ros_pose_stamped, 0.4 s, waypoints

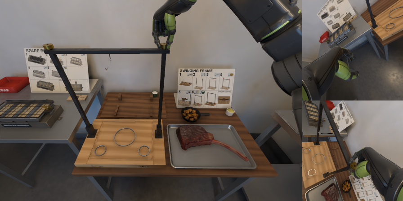R 552 -39 1300, 1 -1 -100, 77 64 0, 4, tips 10 32 124, 23 58 124, 7 44 70, -10 42 61, -21 41 56. L 179 580 1024, -1 -2 -100, -100 -9 2, 42, tips 15 -18 124, 24 -75 125, 7 -76 125, -10 -40 66, -22 -39 60. Base. Head 0 41. Camera 105 3 1436, 76 0 -65, 0 -100 0
right_pose: {position: {x: 0.5517, y: -0.0390, z: 1.2999}, orientation: {x: 0.426, y: 0.905, z: -0.002, w: 0.007}}
right_gripper: {position: 0.0035}
right_thumb: {thumb_x: 0.0100, thumb_y: 0.0323, thumb_z: 0.1241}
right_index: {index_x: 0.0227, index_y: 0.0575, index_z: 0.1237}
right_middle: {middle_x: 0.0065, middle_y: 0.0441, middle_z: 0.0697}
right_ring: {ring_x: -0.0099, ring_y: 0.0422, ring_z: 0.0614}
right_little: {little_x: -0.0214, little_y: 0.0409, little_z: 0.0562}
left_pose: {position: {x: 0.1794, y: 0.5798, z: 1.0239}, orientation: {x: 0.739, y: -0.674, z: 0.000, w: 0.010}}
left_gripper: {position: 0.0421}
left_thumb: {thumb_x: 0.0152, thumb_y: -0.0183, thumb_z: 0.1244}
left_index: {index_x: 0.0239, index_y: -0.0752, index_z: 0.1254}
left_middle: {middle_x: 0.0066, middle_y: -0.0756, middle_z: 0.1252}
left_ring: {ring_x: -0.0101, ring_y: -0.0405, ring_z: 0.0660}
left_little: {little_x: -0.0216, little_y: -0.0389, little_z: 0.0597}
base: {forward: 0.0000, left: 0.0000, turn_left: 0.000}
head: {pan: -0.001, tilt: 0.708}

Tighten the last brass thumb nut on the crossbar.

right_pose: {position: {x: 0.5540, y: -0.0411, z: 1.2991}, orientation: {x: 0.428, y: 0.904, z: -0.002, w: 0.008}}
right_gripper: {position: 0.0147}
right_thumb: {thumb_x: -0.0001, thumb_y: 0.0264, thumb_z: 0.1241}
right_index: {index_x: 0.0291, index_y: 0.0659, index_z: 0.1245}
right_middle: {middle_x: 0.0065, middle_y: 0.0441, middle_z: 0.0693}
right_little: {little_x: -0.0218, little_y: 0.0409, little_z: 0.0559}
left_pose: {position: {x: 0.1800, y: 0.5793, z: 1.0241}, orientation: {x: 0.739, y: -0.674, z: -0.001, w: 0.010}}
left_gripper: {position: 0.0425}
left_thumb: {thumb_x: 0.0150, thumb_y: -0.0184, thumb_z: 0.1244}
left_index: {index_x: 0.0242, index_y: -0.0749, index_z: 0.1253}
left_middle: {middle_x: 0.0064, middle_y: -0.0764, middle_z: 0.1251}
left_ring: {ring_x: -0.0102, ring_y: -0.0401, ring_z: 0.0656}
left_little: {little_x: -0.0210, little_y: -0.0389, little_z: 0.0591}
